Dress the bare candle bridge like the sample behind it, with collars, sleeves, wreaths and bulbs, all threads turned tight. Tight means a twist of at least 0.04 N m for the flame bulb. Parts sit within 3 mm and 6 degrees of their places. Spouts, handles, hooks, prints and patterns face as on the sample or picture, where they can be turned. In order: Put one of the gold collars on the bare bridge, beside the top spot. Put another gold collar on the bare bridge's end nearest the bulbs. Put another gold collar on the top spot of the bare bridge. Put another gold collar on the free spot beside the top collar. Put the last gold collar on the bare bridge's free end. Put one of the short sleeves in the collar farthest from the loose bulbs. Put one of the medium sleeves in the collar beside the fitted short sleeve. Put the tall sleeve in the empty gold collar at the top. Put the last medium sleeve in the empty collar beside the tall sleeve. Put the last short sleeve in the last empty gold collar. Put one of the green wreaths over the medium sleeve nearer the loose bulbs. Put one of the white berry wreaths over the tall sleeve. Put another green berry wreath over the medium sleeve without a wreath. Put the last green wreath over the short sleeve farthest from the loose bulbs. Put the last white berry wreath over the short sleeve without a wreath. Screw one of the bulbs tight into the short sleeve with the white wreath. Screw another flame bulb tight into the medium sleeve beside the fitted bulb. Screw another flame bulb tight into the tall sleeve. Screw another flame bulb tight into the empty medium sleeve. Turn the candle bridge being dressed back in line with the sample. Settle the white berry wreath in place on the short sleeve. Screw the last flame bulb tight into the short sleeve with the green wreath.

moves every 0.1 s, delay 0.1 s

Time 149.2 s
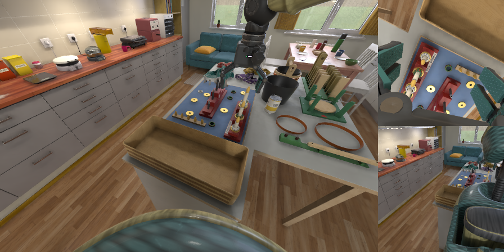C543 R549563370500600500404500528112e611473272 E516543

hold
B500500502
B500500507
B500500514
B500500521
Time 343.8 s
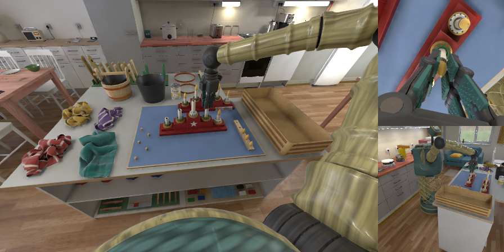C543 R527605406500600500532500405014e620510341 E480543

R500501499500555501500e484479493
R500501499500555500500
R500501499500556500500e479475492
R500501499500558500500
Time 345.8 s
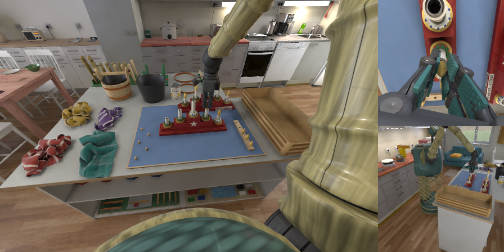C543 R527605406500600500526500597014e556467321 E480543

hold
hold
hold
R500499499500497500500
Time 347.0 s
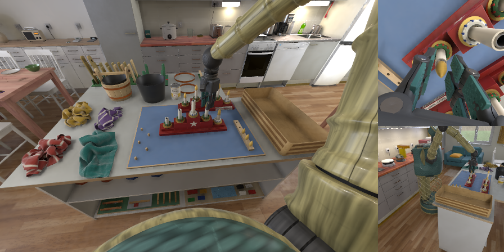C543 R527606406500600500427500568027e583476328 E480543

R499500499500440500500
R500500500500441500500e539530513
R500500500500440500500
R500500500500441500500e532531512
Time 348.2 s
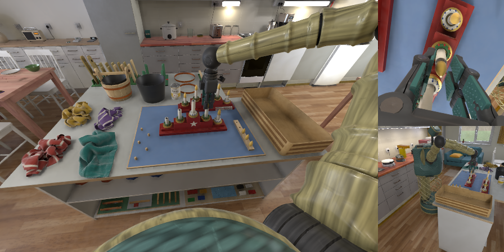C543 R527605406500600500526500403027e620510341 E480543

R499499500500445500500
R500500499500445500500e509519506
R500500500500446500500
R500500499500446500500e507516505
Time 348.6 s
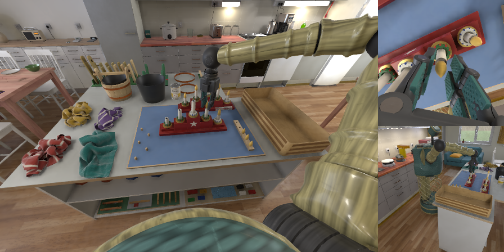C543 R527605406500600500588500452027e625518344 E480543

R499499500500447500500
R499500499500448500500e505514504
R499500500500448500500
R500500500500451500500
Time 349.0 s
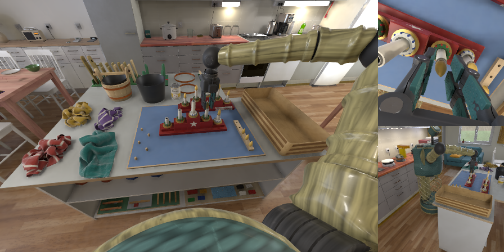C543 R526606406500600500596500528027e627524345 E480543

R499499500501458500500e504510503
R499500499500470500500
R500500499500486500500
hold
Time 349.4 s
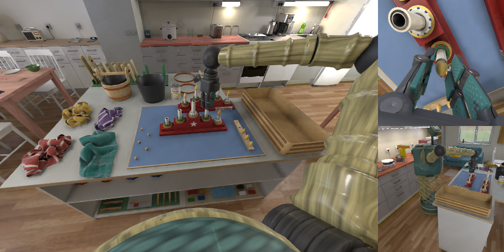C543 R526606406500600500563500578027e629528347 E480543

hold
R499499500
R499499500500500500484
hold
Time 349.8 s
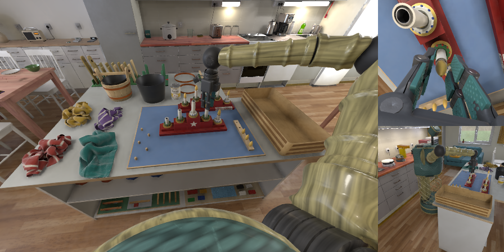C543 R527606406500600500560500580027e629528347 E480543

hold
hold
R499500499500508500500
R499500499500521500495
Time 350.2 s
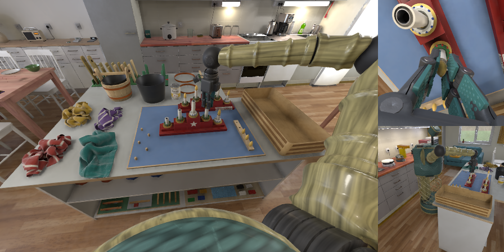C543 R527606406500600500560500580014e629528346 E480543

R499500499500535500500e497493498
R499500499500545500500
R499500499500550500500e495489497
R500500500500552500500
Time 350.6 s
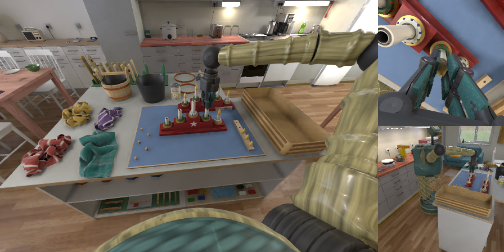C543 R526605406500600500590500544014e628525346 E480543

R500500500500552500500e495488497
R500500500500552500500
R500500500500552500500
R499500499500553500500e492484495
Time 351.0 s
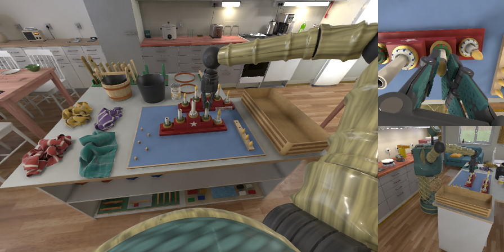C543 R527606406500600500595500469014e626519344 E480543

R499500499500554500500
R500500500500555501500e491484495
R500500499500555500500
R500500499500555500500e488481494
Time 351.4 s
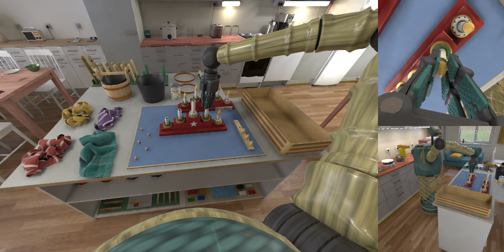C543 R526606406500600500544500410014e622512342 E480543

R500500499500555500500
R500500499500555500500e485479493
R499500499500557500500
R499500499500557500500e479475491
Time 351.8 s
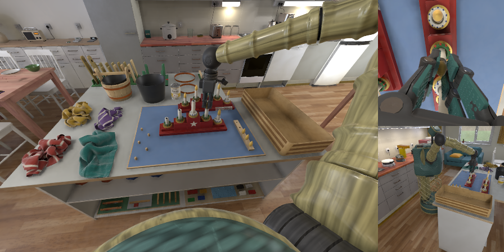C543 R527606406500600500464500407014e616503339 E480543

R500500499500558500500
R500500499500558500500e474472489
R500500499500557500500
R499500499500557500500e467472488
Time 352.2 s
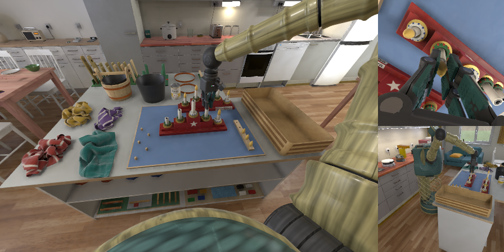C543 R527606406500600500406500466014e606492335 E480543

R499500499500557500500
R499500499500557500500e460473488
R499500499500557499500e457474488
R499500499500557499500
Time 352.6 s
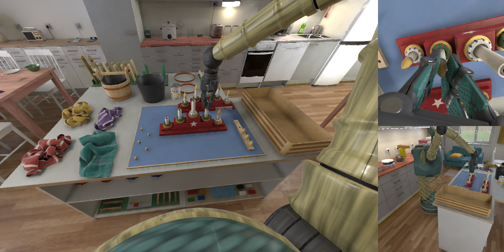C543 R527605406500600500412500548014e590480330 E480543

R500500499500558500500e452478487
R499500499500558500500e451481488
R500500499500557499500e449484488
R499500499500557499500
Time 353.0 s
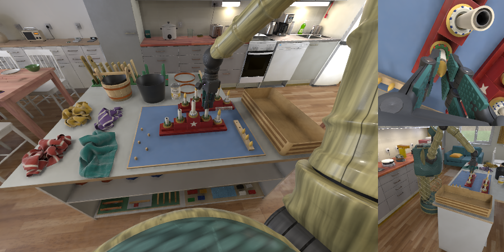C543 R527606406499600500479500598014e571471325 E480543

R499500499500557499500e447490489
R499500499500551499500
R500500500500542500500
R500500500500528500500
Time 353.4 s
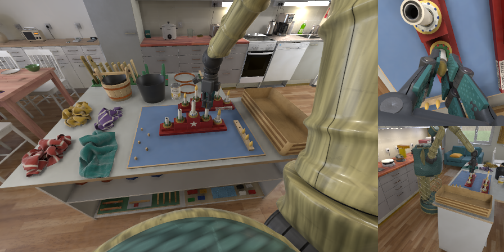C543 R527605406500600500557500582014e550466320 E480543

hold
R500500500500502499500
hold
R500500500500500500513
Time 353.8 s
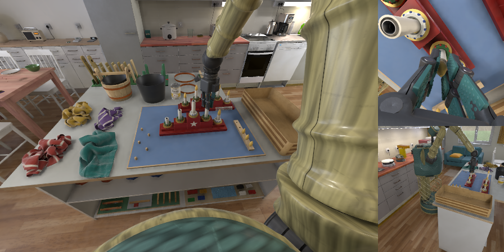C543 R527605406500600500576500566014e542466319 E480543

hold
hold
hold
hold
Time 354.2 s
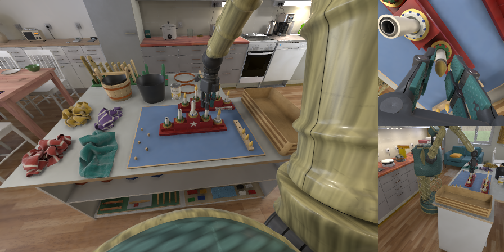C543 R527606406500600500576500565027e542466319 E480543

R499500499500491500500
R500500499500477500500e523501504
R500500500500463500500
R501500500500452500500e545506509
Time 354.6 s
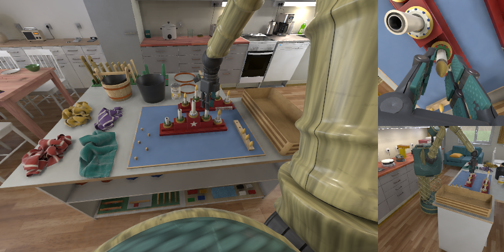C543 R527606406500600500564500577027e547466320 E480543

R500500500500446500500
R499499500500443500500e553512511
R499499500500444500500
R500500500500444500500e551518512
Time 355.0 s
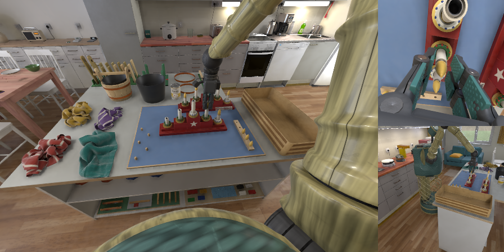C543 R527606406500600500493500600027e566469324 E480543

R500500499500444500500
R500500500500444500500e547523513
R499500500500444500500
R499500500500444500500e541527513
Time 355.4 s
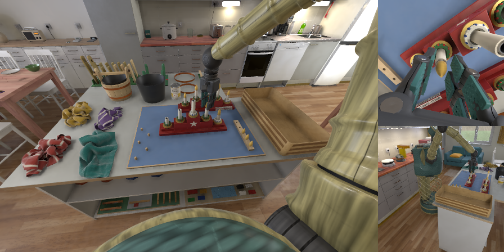C543 R527606406500600500421500561027e587478329 E480543

R500500499500444500500
R500500499500444500500e535529512
R499500500500444500500
R499501500500444499500e528529512
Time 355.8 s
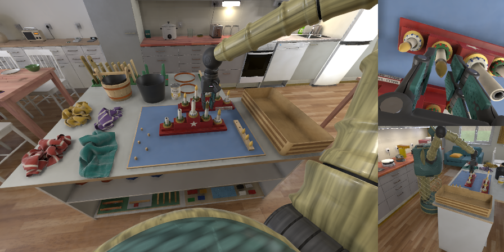C543 R527606406500600500402500482027e603489334 E480543

R499500500500444499500
R500500499500444500500e523528510
R500499499500443500500
R500500499500443500500e518526509
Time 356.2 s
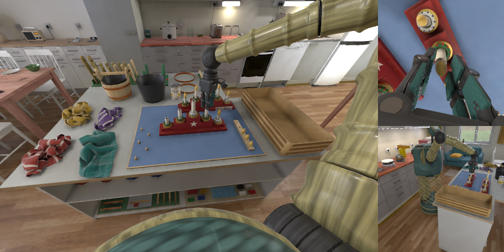C543 R526606406500600500447500415027e614501338 E480543

R499500500500444500500
R499501500500446500500e513522508
R499500500500447499500
R500500500500446499500e510519506
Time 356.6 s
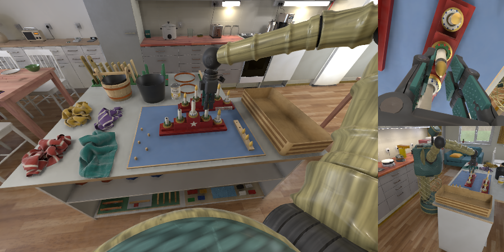C543 R526606406500600500527500404027e621511342 E480543

R499500499500446500500
R500500499500446500500
R500499499500449500500e508516504
R499499500500457500500
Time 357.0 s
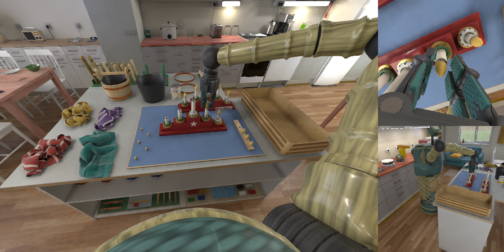C543 R527606406500600500588500453027e625518344 E480543

R499500500500468500500
R499500500500484500500
hold
hold
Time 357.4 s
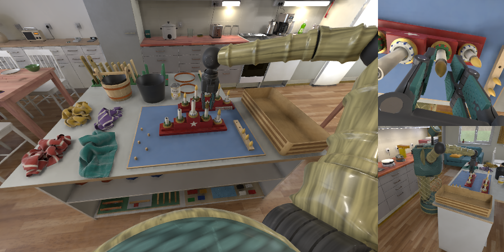C543 R526606406500600500600500498027e627522345 E480543

R500500499500500500484
hold
hold
hold
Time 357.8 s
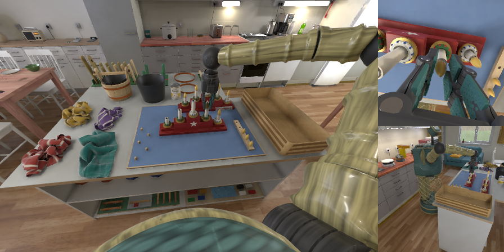C543 R527606406500600500600500499014e627522345 E480543

R499499500500501500500
R499499500500512500496
R499499500500526500505e498495499
R499499500500539500500
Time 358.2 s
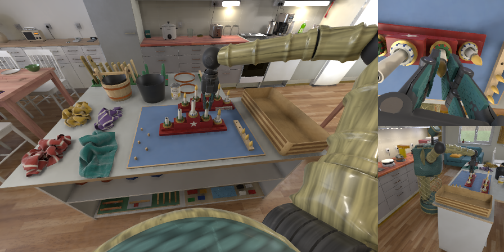C543 R526606406500600500599500486014e626521345 E480543

R500499500500548500500
R500499500500551500500e493485495
R499499500500552500500
R499499500500553500500e491484495
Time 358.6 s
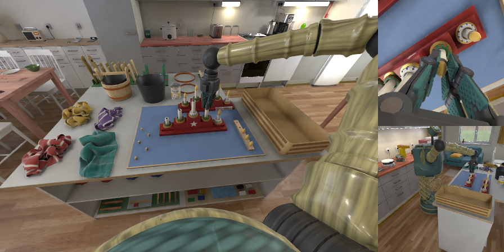C543 R527606406500600500567500426014e624516343 E480543

R499499500500554500500
R500499500500554500500e489481494
R500499500501555500500
R500499500500556500500e485477492
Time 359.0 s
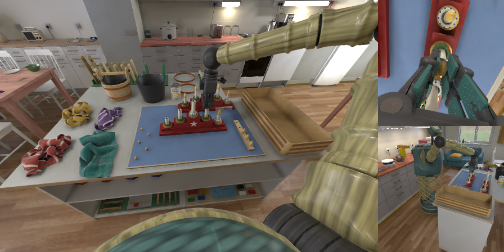C543 R527606406500600500493500400014e620509341 E480543

R499499500500555500500e483478492
R499499500500556500500
R499499500500556500500e477473491
R499499499500557500500e475473490
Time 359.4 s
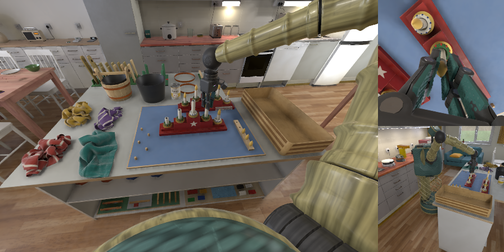C543 R526606406500600500422500438014e612498338 E480543

R499499499500558500500e472472489
R499499499500559500500
R499499499500558500500e464471488
R499499499500557500500
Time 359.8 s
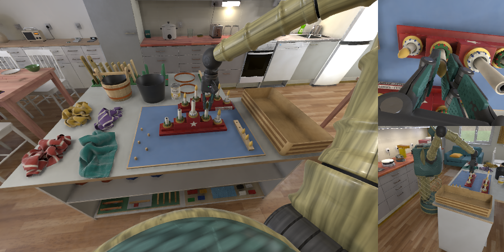C543 R526606406500600500402500519014e599486333 E480543

R499499499500557500500e459475487
R499499499500558499500
R499499499500557500500e454478487
R499499500500558500500e453480488
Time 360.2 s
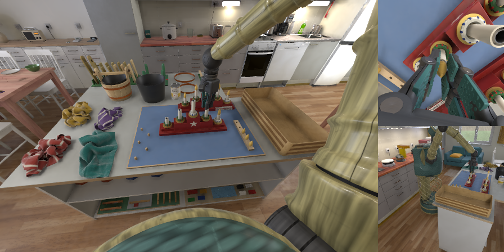C543 R527606406500600500450500586014e582475328 E480543

R500499500500558500500
R499498500500556499500e450486488
R499499500500549499500
R500499500500538500500
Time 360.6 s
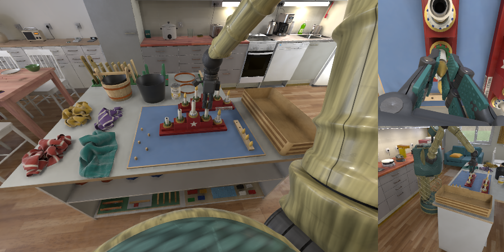C543 R527606406500600500529500596015e562468323 E480543

R500499500501521500500
hold
hold
R500499500500501500490
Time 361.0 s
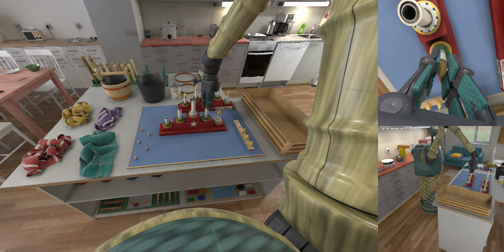C543 R526606406500600500552500585014e552467321 E480543

hold
hold
hold
hold
R500499500500503500500
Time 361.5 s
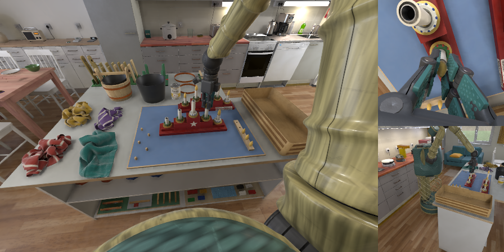C543 R526606406500600500553500585014e552467321 E480543

R500499500500507500500
R500499500500510499500
R500499500500512499500
R500499500500509500500
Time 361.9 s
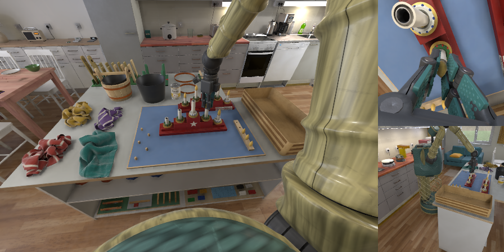C543 R526606406500600500560500580014e550466320 E480543

hold
hold
R500499500500503500519
hold
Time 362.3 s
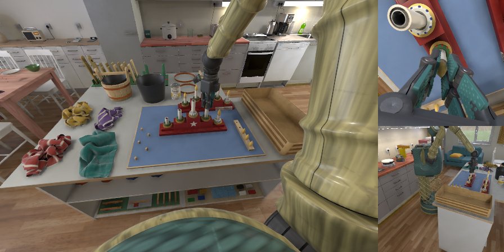C543 R526606406500600500563500578013e548466320 E480543

hold
hold
R500498500e502499499
R500490499e504497494
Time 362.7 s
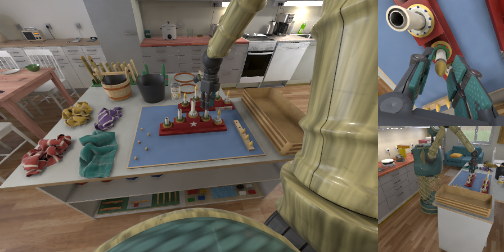C543 R527606406500600500565500576033e548466320 E480543

R501481499500499500500e506494488
R504472498501493500500e512491484
R509470497500486500500e523491484
R518480495500475500500e538496489
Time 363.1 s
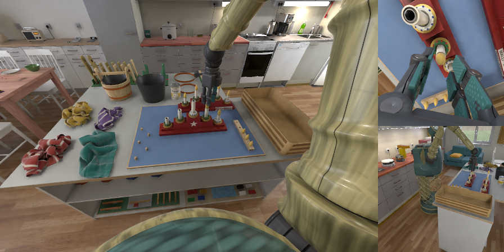C543 R528597405500600500559500580033e551464316 E480543

R526493493500465500500e551502495
R530505491500459500500e558507499
R531511490500457499500e561512502
R531515491500456499500
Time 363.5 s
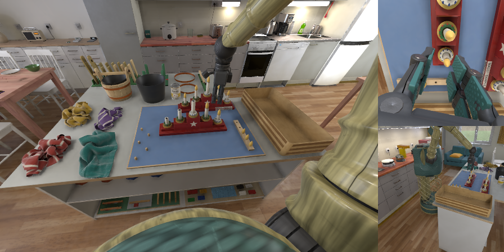C543 R539595402500600500511500599033e571464312 E480543

R532517491499456499500
R532518491500456500500e558522502
R531518490500457500500e559526500
R531518490500457499500e557528498
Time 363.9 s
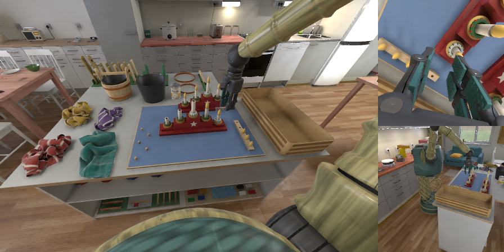C543 R553603398500600500447500585033e597472313 E480543

R531518490500457499500e553530497
R530518491500457499500e551531495
R530519491500457499500e545530494
R529521491500459499500e519512494
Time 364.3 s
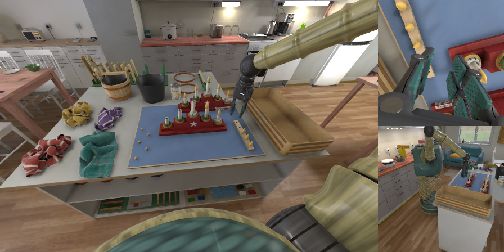C543 R566611394500600500407500537033e621485312 E480543

R527522492500462500500e497495496
R523524492500466499500e499499500
R519527492500469499500e511512504
R515526495500478499500
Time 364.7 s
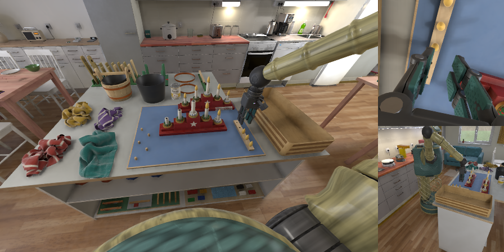C543 R578621391500600500402500483033e627488310 E480543

R509521499500489500500
R502512499
hold
hold
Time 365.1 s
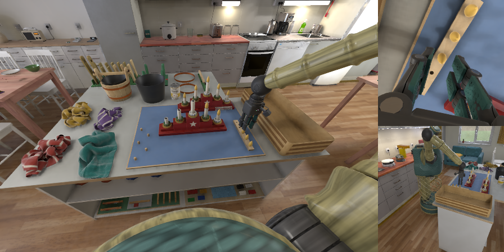C543 R580629389499600500405499468033e630493312 E480543

hold
R500507501
R499515501
R498520500e497507514
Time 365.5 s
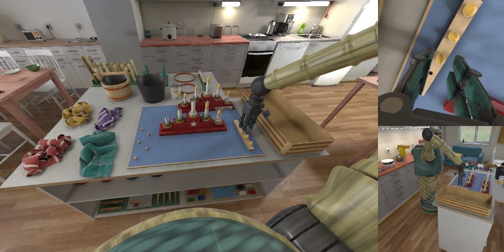C543 R580631390500600500405500468033e630493313 E480543

R498521499e498508514
R499518499e498507512
R500512500e498505508
R499506500e499503504
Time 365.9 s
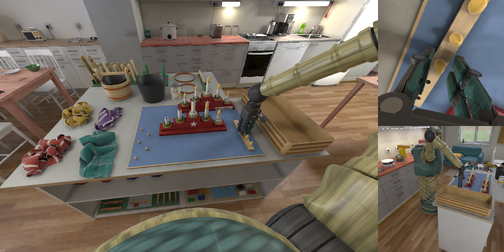C543 R580639390500600500405500468033e629496319 E480543

Re500501501
hold
hold
R500500500500500500479
